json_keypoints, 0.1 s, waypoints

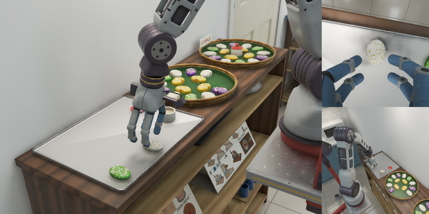R 634 271 44, 16 3 -99, -19 98 0, 45, tips 18 -31 147, 18 30 147, -18 30 146, -18 -30 146. Camera 139 914 544, 50 -73 -46, -83 -56 -3
{"arm": {"points": [614.5, 266.9, 162.1, 639.8, 238.8, 43.6, 627.6, 302.6, 43.7], "thumb": [18.4, -30.7, 146.6], "index": [18.4, 30.2, 146.6], "middle": [-18.4, 30.2, 146.3], "ring": [-18.4, -30.0, 146.3]}}

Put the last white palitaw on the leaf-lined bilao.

{"arm": {"points": [614.2, 268.2, 150.1, 637.4, 238.9, 31.6, 629.9, 302.6, 31.7], "thumb": [18.4, -30.9, 146.6], "index": [18.4, 30.4, 146.6], "middle": [-18.4, 30.4, 146.2], "ring": [-18.4, -30.2, 146.2]}}
